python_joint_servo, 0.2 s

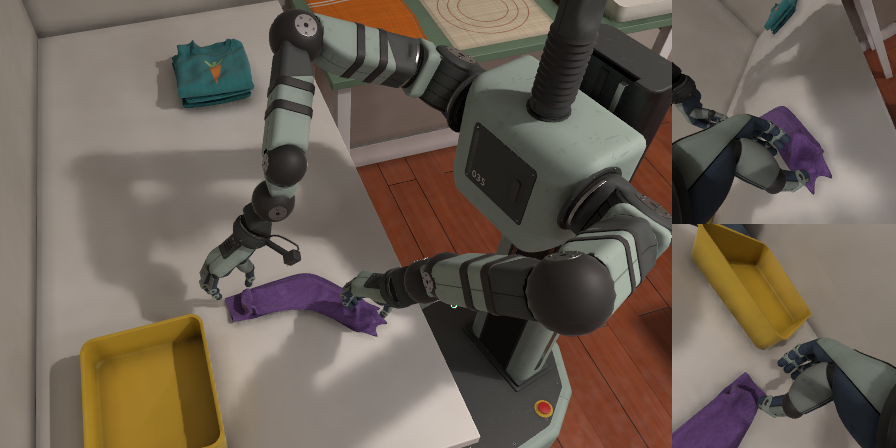R joints 118 25 52 101 55 16 -9, 568 -155 81, 0 0 -100, 99 -13 0, 44, tips 12 11 105, 17 67 105, 4 68 105, -11 68 103. L joints 123 19 44 130 13 16 -60, 367 -10 51, 1 -2 -100, -40 92 -2, 42, tips 13 -13 105, 18 -67 105, 4 -67 105, -11 -67 102. Torso joints 670. Base. Camera 739 476 1001, -34 -55 -76, -85 53 0
right.servo_j([2.068, 0.443, 0.904, 1.770, 0.954, 0.286, -0.164])
right.gripper.move(0.044)
right.move_thumb(0.012, 0.011, 0.105)
right.move_index(0.017, 0.067, 0.105)
right.move_middle(0.004, 0.068, 0.105)
right.move_ring(-0.011, 0.068, 0.103)
left.servo_j([2.143, 0.328, 0.765, 2.265, 0.223, 0.282, -1.053])
left.gripper.move(0.042)
left.move_thumb(0.013, -0.013, 0.105)
left.move_index(0.018, -0.067, 0.105)
left.move_middle(0.004, -0.067, 0.105)
left.move_ring(-0.011, -0.067, 0.102)
torso.move(0.670)
base.move(0.000, 0.000, 0.000)

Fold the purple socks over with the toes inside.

right.move_thumb(0.013, 0.011, 0.105)
right.move_ring(-0.010, 0.067, 0.102)
left.servo_j([2.095, 0.322, 0.749, 2.255, 0.197, 0.323, -1.091])
left.gripper.move(0.043)
left.move_thumb(0.013, -0.012, 0.105)
